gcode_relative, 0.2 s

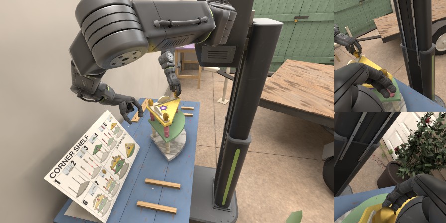R 239 -109 284, 0 -1 -100, -59 81 0, 21, tips 12 22 104, 20 56 105, 5 57 105, -8 35 48, -18 35 43. L 326 283 373, -39 17 -91, 41 91 0, 40, tips 13 -13 104, 20 -65 106, 6 -66 105, -8 -34 56, -18 -33 50. Base. Camera 88 741 729, 20 -81 -55, -98 -21 -4

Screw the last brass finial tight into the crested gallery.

T1 G91 G1 X0.8 Y0.3 Z-0.2 A-0.2 B0.2 C13.6 S21.9
T1 M100 (thumb) -1.6 -6.8 1.1
T1 M100 (index) 0.1 4.0 0.5
T1 M100 (middle) 0.0 4.2 0.3
T1 M100 (ring) 0.1 -1.2 1.1
T1 M100 (little) -0.3 -1.1 0.8
T2 G91 G1 X0.3 Y-0.1 Z-0.1 A0.0 B0.0 C0.0 S39.8
